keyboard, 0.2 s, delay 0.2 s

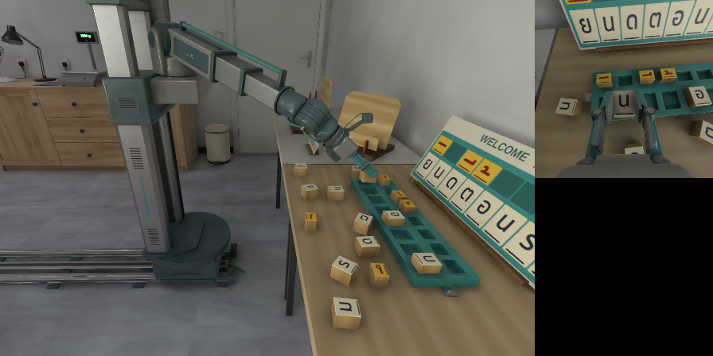R 295 332 711, 76 64 -2, -3 0 -100, 33. Base. Camera 421, 1 46 89, 100 -1 0

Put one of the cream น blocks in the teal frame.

> f7 x33
